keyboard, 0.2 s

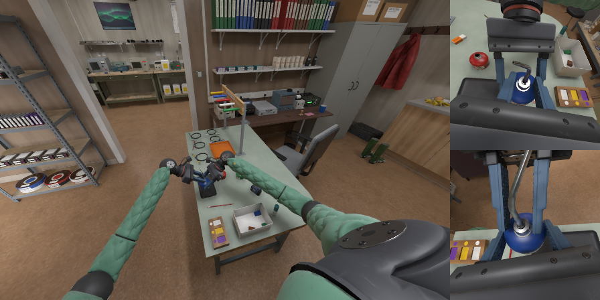R -125 704 607, -67 67 -32, -42 0 91, 69. L -128 665 607, 81 57 13, 16 0 -99, 33. Camera 857, 0 60 80, 100 0 0

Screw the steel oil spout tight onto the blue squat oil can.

R> e8 x10 L> q9
